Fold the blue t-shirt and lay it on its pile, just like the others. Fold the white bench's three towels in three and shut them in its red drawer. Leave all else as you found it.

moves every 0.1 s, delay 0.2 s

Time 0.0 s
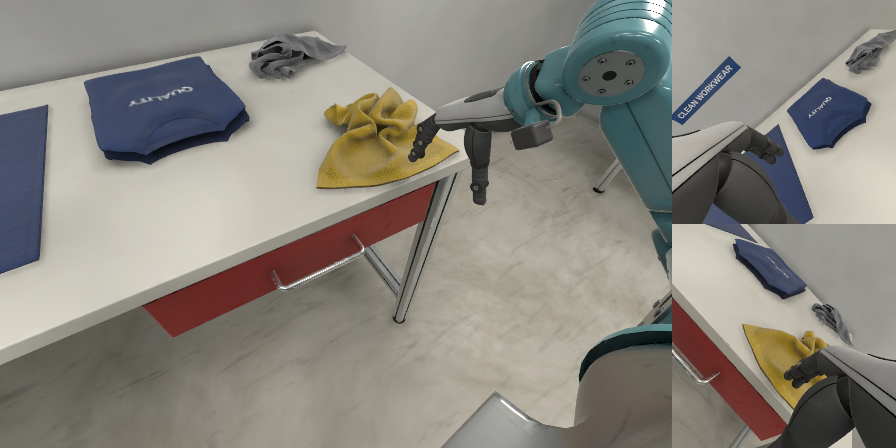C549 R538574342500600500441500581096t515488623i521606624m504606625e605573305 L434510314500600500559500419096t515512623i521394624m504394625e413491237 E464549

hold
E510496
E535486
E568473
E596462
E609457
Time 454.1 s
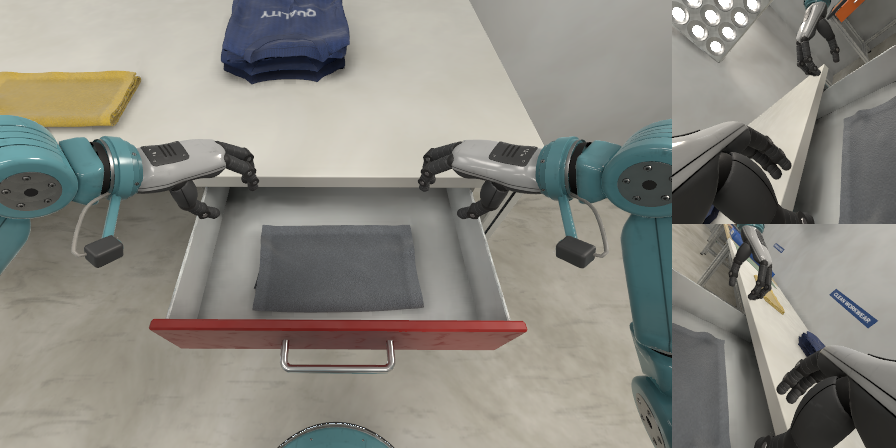C556 R539591326483596523425473560051t515514624i521580625m504580625e594598257 L461591326517596523425528440052t515486624i521420626m504420626e386583258 E500556

R499486512498499500500t500498500i500501500m500501500 L500486512t500501500m500499500
R499483516498498500500 L501483516498501500500m500499500
R499482520498499500500i500502500m500502500 L502481520498502500500t500502500i500498500m500498500
R499482524498499500500 L501482524498502500500
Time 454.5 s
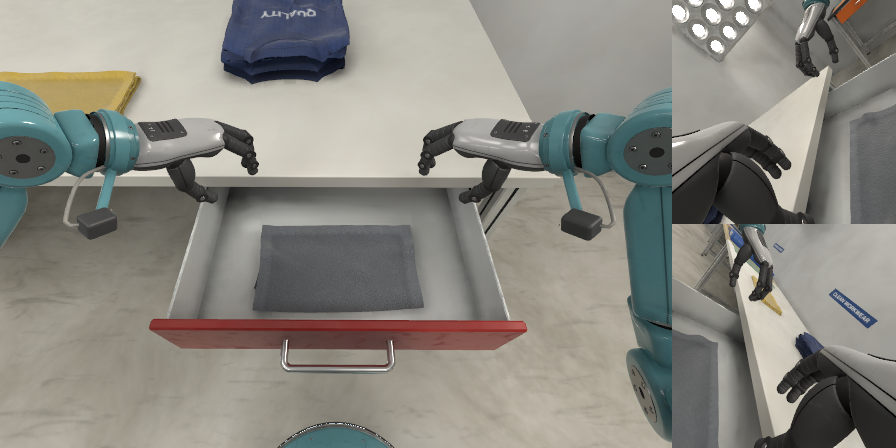C556 R538584331483596520424474560054t515512624i521581625m504581625e594594266 L461584331517596520424526440054t515487624i521419626m504419626e389581266 E500556

R499484528497498500500t501499500 L501484528498502500500
R499486532498497500500 L501486532498502500500
R498489535499497500500 L502489534498502501500t500501500
R499491535499498500500t500499500 L502491535498502501500
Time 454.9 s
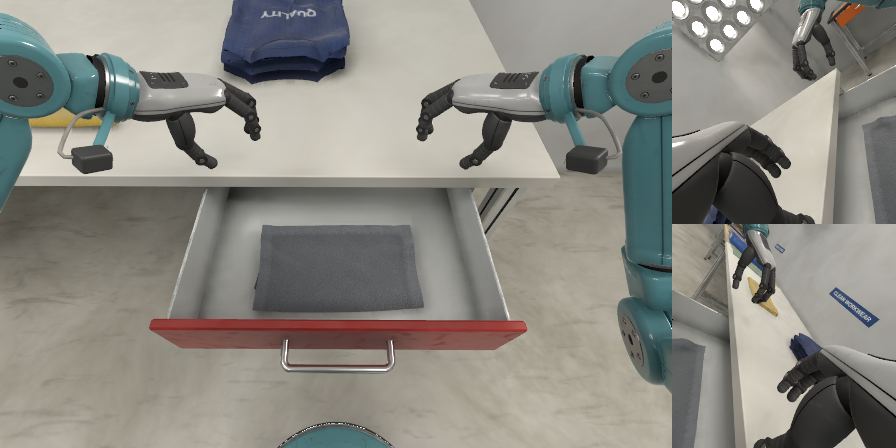C556 R538578341483597516423476559056t515512624i521582625m504583625e592588276 L462578341518597517423524442056t515489624i521417626m504417625e392577275 E500556

R499492535499498500500 L501492535499502501500
R499494533499498499500 L501494533499502500500
R499496529499498499500i500501500m500501500 L501496529499502500500
R500497524 L501498525
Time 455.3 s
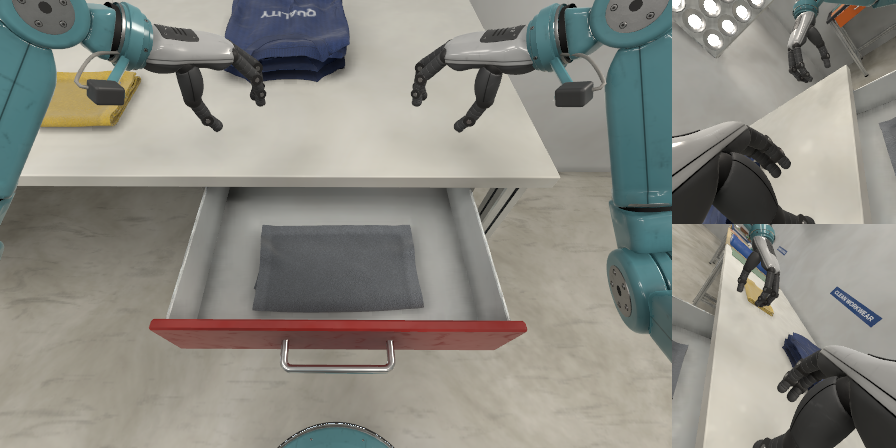C556 R537574356482597514421478557056t515511624i521582625m504583625e588580286 L462574356517598513420522444057t515489624i521417626m504417625e400571286 E500556

R500498521500499500500 L501498521500501500500
R499499517 L501499517500501500500
R499500513500500500500 L500500513
R500500507 L500500507
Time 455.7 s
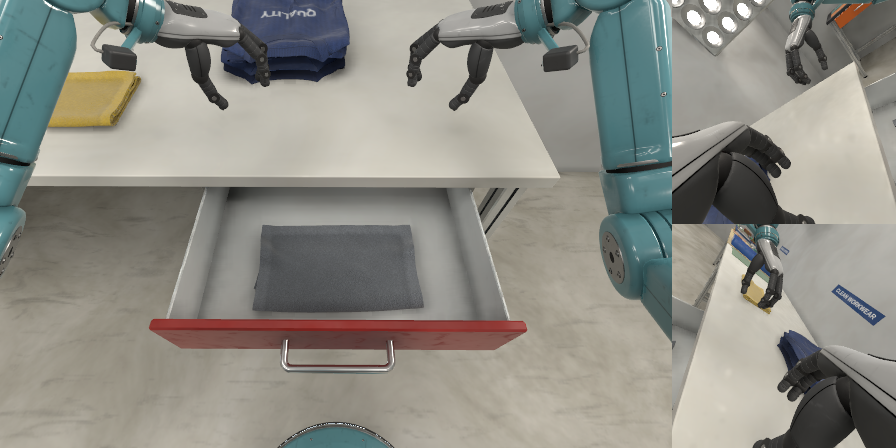C556 R537573366483598512419479555057t515511624i521583625m504583625e584573293 L463573366518598511419521445057t515489624i521417626m504417625e406566292 E500556

hold
hold
hold
hold
